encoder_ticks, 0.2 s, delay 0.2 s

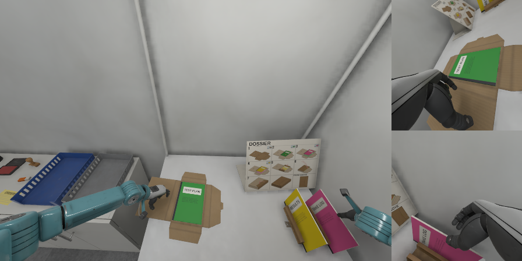R joints -28 70 -7 102 12 -63 140, 311 -590 1035, 38 -2 -93, -3 -100 0, 26, tips 15 27 124, 21 68 125, 4 67 125. L joints 36 39 -77 79 47 -28 5, 413 182 916, -5 5 -100, -73 68 7, 47, tips 16 -4 123, 15 -89 124, 6 -43 74. Torso joints 570. Base. Camera 100 1 1638, 77 1 -64, 1 -100 0
1728,2842,1964,3209,2187,1335,3642,26,15,27,124,21,68,125,4,67,125,2454,2486,1177,2944,2588,1726,2103,47,16,-4,123,15,-89,124,6,-43,74,570,0,0,2048

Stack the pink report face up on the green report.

1779,2778,1919,3156,2139,1355,3623,11,15,35,124,21,61,125,4,60,125,2454,2486,1177,2943,2588,1726,2102,48,15,-4,123,15,-89,124,6,-43,75,570,0,0,2048
